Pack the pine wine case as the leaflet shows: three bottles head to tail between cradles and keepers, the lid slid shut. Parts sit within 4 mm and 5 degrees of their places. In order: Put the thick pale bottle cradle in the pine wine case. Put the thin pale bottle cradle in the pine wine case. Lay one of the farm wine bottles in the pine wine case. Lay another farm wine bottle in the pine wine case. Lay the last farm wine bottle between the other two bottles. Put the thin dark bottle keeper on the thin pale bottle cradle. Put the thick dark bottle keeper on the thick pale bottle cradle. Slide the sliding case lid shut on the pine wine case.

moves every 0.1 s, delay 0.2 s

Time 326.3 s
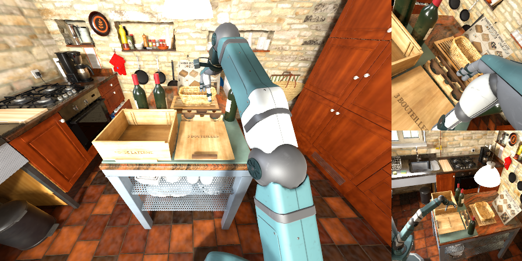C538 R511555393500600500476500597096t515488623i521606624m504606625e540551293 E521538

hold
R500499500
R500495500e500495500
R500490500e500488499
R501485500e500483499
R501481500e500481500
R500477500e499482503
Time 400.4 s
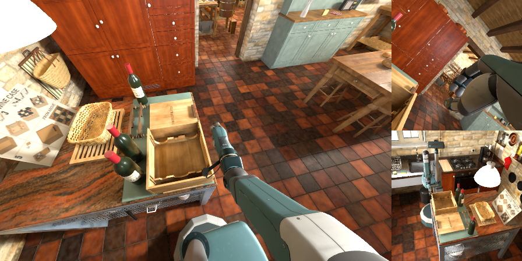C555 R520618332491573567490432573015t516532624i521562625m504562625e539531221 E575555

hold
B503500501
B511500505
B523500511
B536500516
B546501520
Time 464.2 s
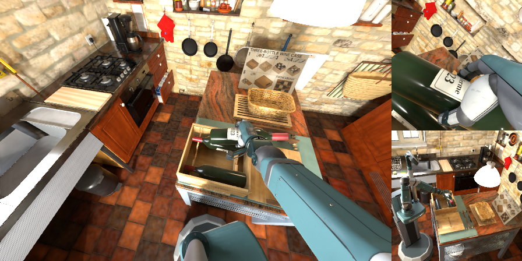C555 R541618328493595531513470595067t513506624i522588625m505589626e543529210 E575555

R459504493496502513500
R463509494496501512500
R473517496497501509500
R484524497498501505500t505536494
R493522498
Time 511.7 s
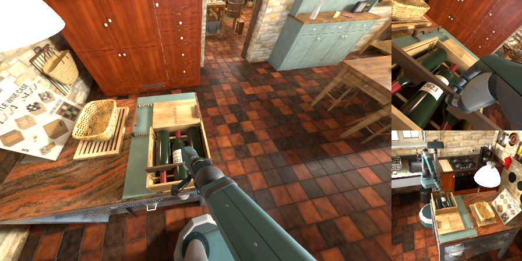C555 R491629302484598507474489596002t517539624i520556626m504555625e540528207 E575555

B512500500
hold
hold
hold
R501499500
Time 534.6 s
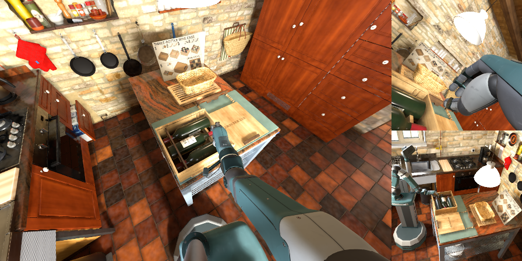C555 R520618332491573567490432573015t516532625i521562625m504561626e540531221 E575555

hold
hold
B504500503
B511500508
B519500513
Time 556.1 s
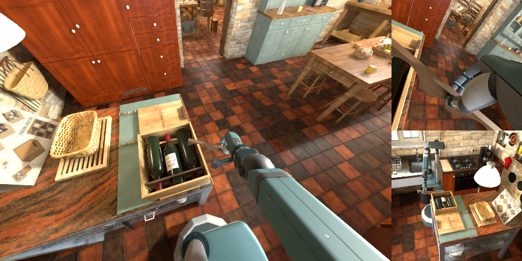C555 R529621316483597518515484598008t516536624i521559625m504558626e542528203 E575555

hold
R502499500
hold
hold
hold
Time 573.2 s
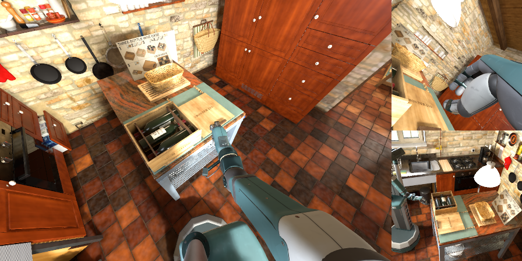C555 R520618333490573567490432573020t515529625i521564625m505565626e539531222 E575555

B535501539
R499500499 B524500526
B512500513
R500500499 B506500507
B511500509
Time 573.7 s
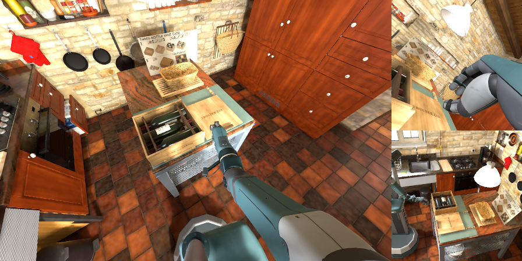C555 R520618332490573567490432573020t515529625i521564625m505565626e539531221 E575555

B523500516
B535501521
R502500501 B545501525
B553501528
B559502533
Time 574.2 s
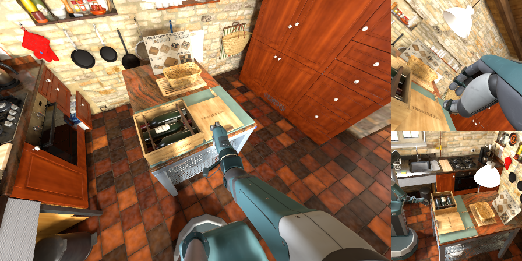C555 R520618333490573567490432573020t515529625i521564625m505565626e540531222 E575555

B562502537
B564502536
B563502536
B560502534
B554502531
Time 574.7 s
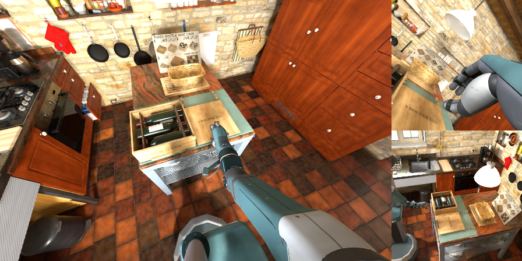C555 R520618333490573567490432573020t515529625i521564625m505565626e539531222 E575555

B546501527
B537501520
B527501515
R500500499 B515500508
hold
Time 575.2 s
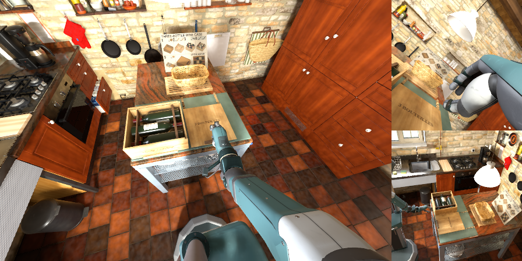C555 R520618333490573567490432573020t515529625i521564625m505565626e539531221 E575555

hold
R499499500
hold
hold
hold
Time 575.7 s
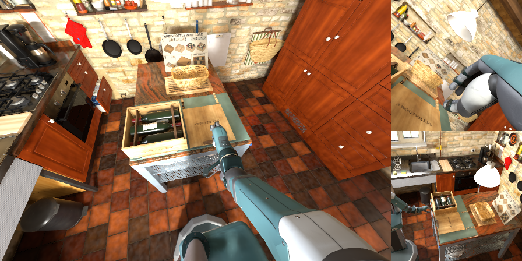C555 R520618333490573567490432573020t515529625i521564625m505565626e539531221 E575555

hold
hold
hold
R501504502497500500500t500496500i500505500m500504500
R503509505494501499500
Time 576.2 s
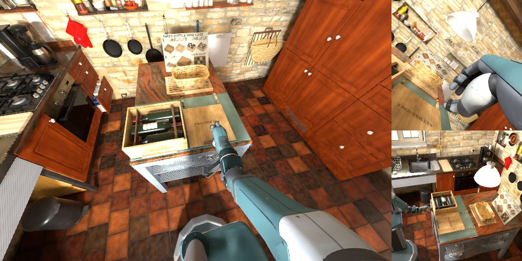C555 R520618333490573567490432573020t515529625i521564625m505565626e539531221 E575555

R505517509490501498500
R507523511487502498500
R509526514484502498500
R509529515483502498500
R509534516484502498500
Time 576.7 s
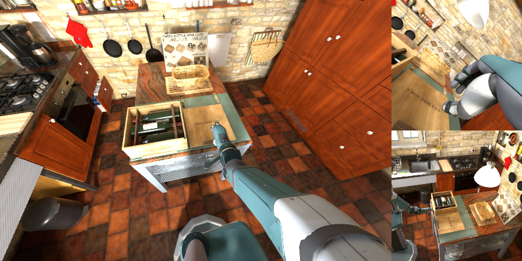C555 R523629337494586551490449585029t515525625i521569625m504568626e539533228 E575555

R508537516486502499500
R505538515490501499500
R503537513494501499500
R502536512
R501533510499500500500
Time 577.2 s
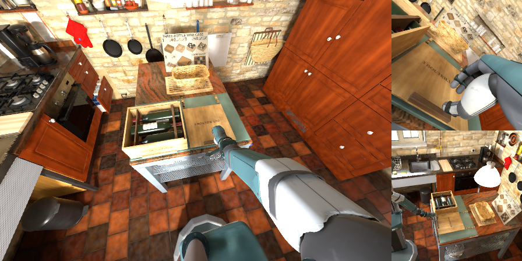C555 R526649345498595530491470595029t515525625i521569625m504569626e539541245 E575555

R500526508
R500518505
R500509502
hold
R500500500
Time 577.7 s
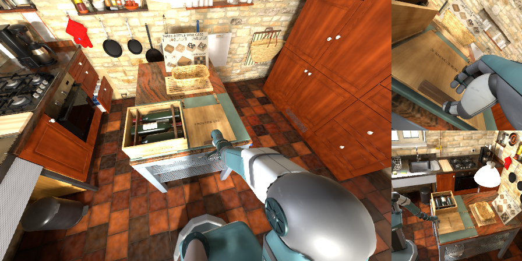C555 R526662349498596529492471595029t515525625i521569625m504568626e538548256 E575555

hold
R500501500
R501505501
R501509502
R501511503501500500500
R501511503
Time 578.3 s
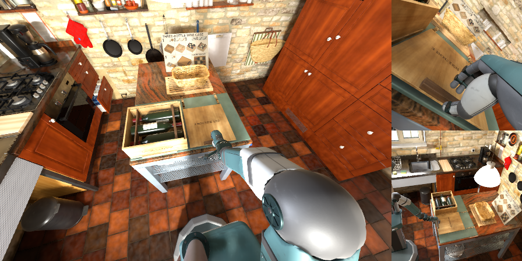C555 R526664349498596529492471595029t515525625i521569625m504568626e538550257 E575555

R500510502500500500500
R500509502
R500505501
hold
hold
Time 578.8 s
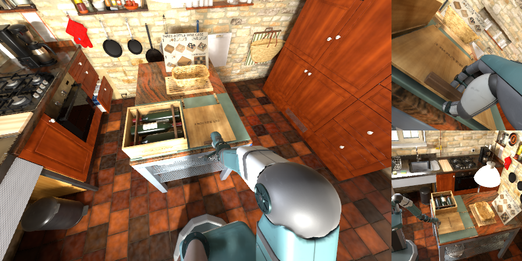C555 R527669351498596529492471595029t515525625i521569625m504568626e537553261 E575555

R500500500
Rt501509500i500493500m500494500
Rt503521496i500486496m500485493
Rt503523494i500484495m500485493
Rt504525491i499485494m500485493
Rt504528489i499485494m500485493
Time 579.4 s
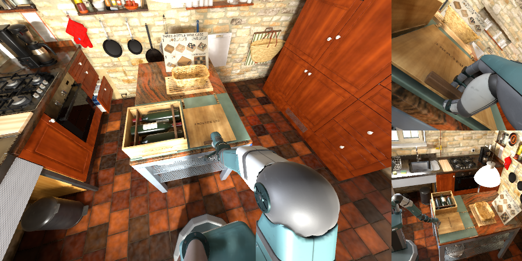C555 R527669351498596529492471595015t516533624i522562624m504564624e537553261 E575555

hold
hold
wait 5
R503499500
hold
hold
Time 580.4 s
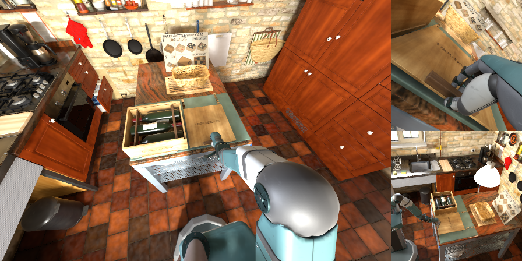C555 R526669351498596529491471595014t516533624i522561624m503563624e537553261 E575555

hold
R502496500503500500500
R502492500505500500500
R503486499507501501500
R505480499508501501500
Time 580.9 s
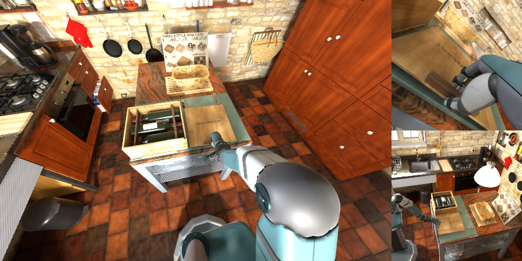C555 R527668351498595531491469595014t517533624i522561624m503563624e538552260 E575555

R506474500507501500500
R506472500505501500500
R506470500504501501500
R505469500504501500500
R504468500503501500500
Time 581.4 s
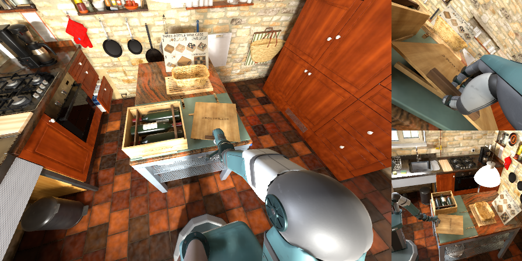C555 R529656351498592540493460591013t521534624i522564625m503561624e539546253 E575555

R504468500t498526490
R504468500502501500500i499486495
R503469501
R503475500503500500500t498525490
R502483500
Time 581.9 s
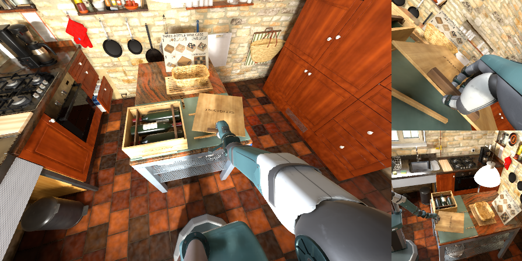C555 R531639352498591542495458591013t521535624i523564625m503561624e540539242 E575555

R502491500502500499500
R501496500
R500499500502500500500
hold
R501499499
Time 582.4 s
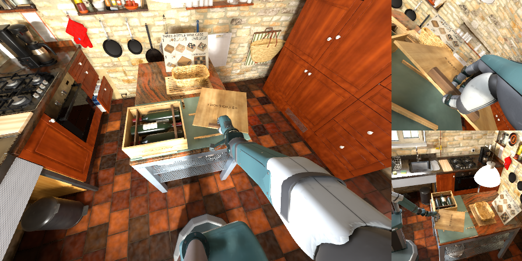C555 R532633352499590544495456590013t522535624i523565625m503561624e541537239 E575555

B501500499
B509500495
B523500488
B538499481
B549499476
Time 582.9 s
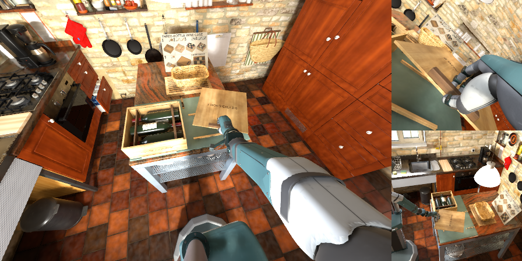C555 R532633352499590544495456590013t522535624i523565625m503561624e544537240 E575555

R503499500 B553499475
B550499475
B540499479
B527500486
B512500495
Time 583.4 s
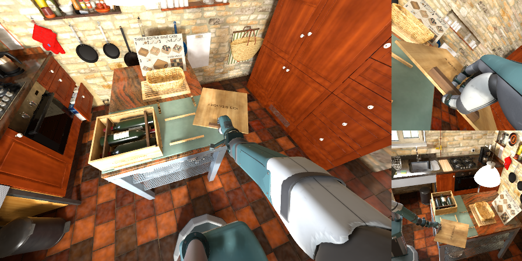C555 R532633352498590544495456590013t522535624i523565625m503561624e542537240 E575555

B504500501
B505500505
B510500508
R503499500 B514500512
B518500517
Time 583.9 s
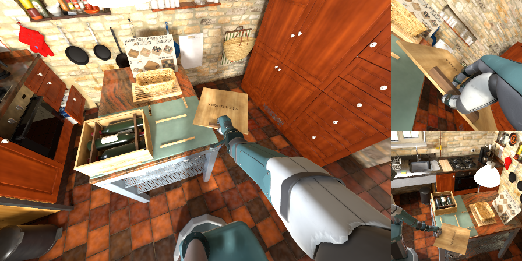C555 R532633352499590544495456590013t523535624i523565625m503561624e542537240 E575555

B522500521
R500499500 B525501524
B529501528
B533501530
B537501533
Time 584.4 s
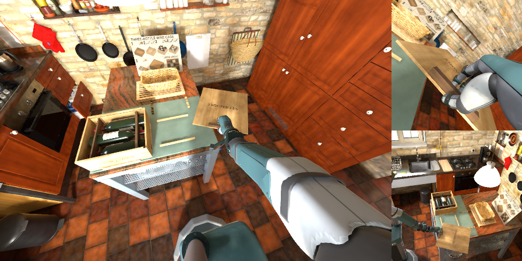C555 R531633352498590544495456590013t523536624i523566625m503561624e542537240 E575555

B541501536
B544502540
B547502543
B550502545
B553502547
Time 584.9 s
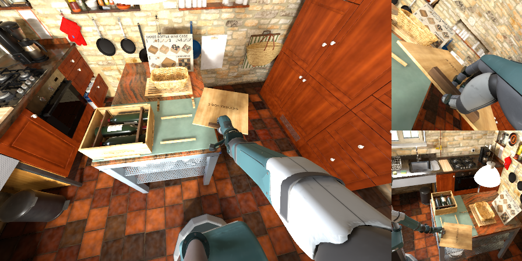C555 R531633352498590544495456590013t523536624i523565625m503561624e542537241 E575555

B556503550
R500499499 B559503553
B561503555
B563504557
B565504559
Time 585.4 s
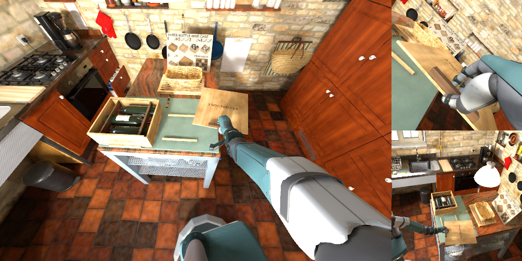C555 R531633352498590544495456590013t523535624i523565625m503561624e543537241 E575555

B568504559
B569504561
B570504563
B571505564
B572505565
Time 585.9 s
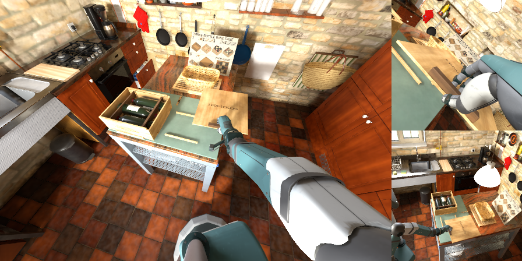C555 R531633352498590544495456590013t523536624i523566625m503561624e543537241 E575555

B573505564
R500499500 B574505565
B575505566
B575505566
B574505566
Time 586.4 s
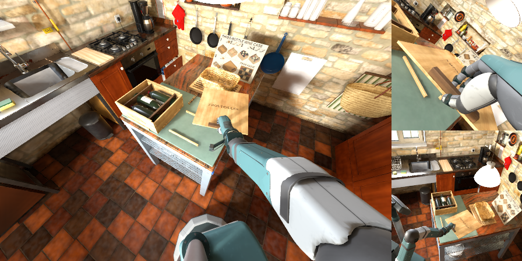C555 R531633352498590544495456590013t523535624i523565625m503561624e543537241 E575555

B573505566
B574505565
B573505564
B572505564
B570505563
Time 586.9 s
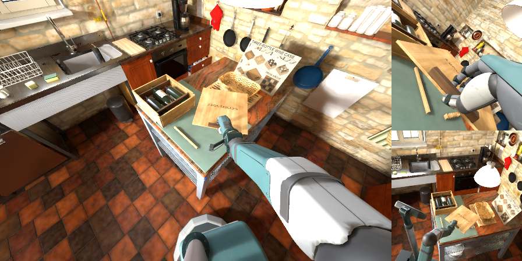C555 R531633352498590544495456590013t523535624i523565625m503561624e543537241 E575555

B569505561
B568504559
B566504557
B563504556
B561504553
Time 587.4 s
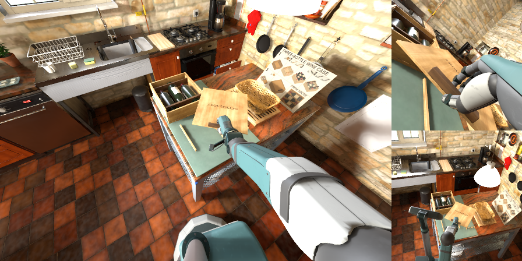C555 R531633352498590544495456590013t523536624i523565625m503561624e543537241 E575555

R500499500 B559503550
B557503547
B554503546
B551502543
R500499500 B547502539
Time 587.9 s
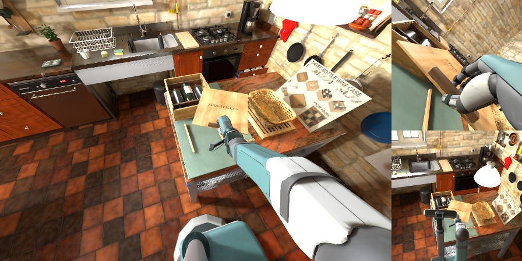C555 R531633352498590544495456590013t523536624i523566625m503561624e542537241 E575555

B544502538
B541502534
B538501531
B534501527
B531501524
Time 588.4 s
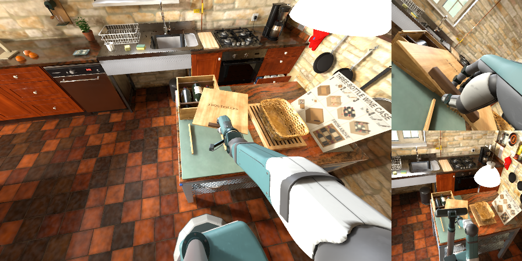C555 R531633352498590544495456590013t523535624i523565625m503561624e542537240 E575555

B527501521
R501499499 B523500517
R501499499 B519500514
B515500512
B511500510
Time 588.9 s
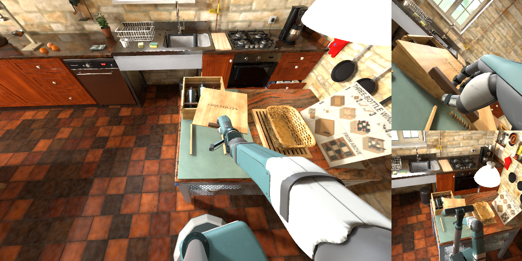C555 R531633352498590544495456590013t523536624i523566625m503561624e541537240 E575555

B507500507
hold
hold
hold
R500499499 B502500500
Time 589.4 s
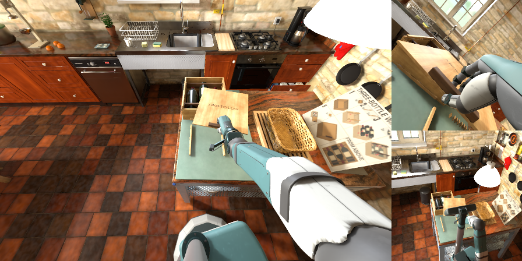C555 R532633352498590544495456590013t523536624i523566625m503561624e540537240 E575555

B509500499
B516500499
B514500498
hold
hold
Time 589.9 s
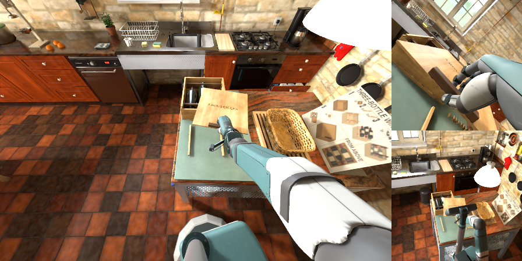C555 R531633352498590544495456590013t523535624i523565625m503561624e541537240 E575555

hold
hold
hold
hold
R495499493501499499500 B500500500
